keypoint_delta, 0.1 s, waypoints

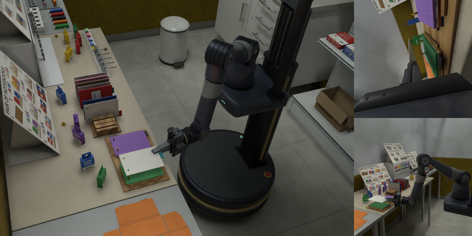R -6 1109 994, -80 0 -60, 0 100 0, 1. Base. Camera 1182, 5 68 73, 100 -7 0

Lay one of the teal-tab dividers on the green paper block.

R500499500500505499500496499 B500500500
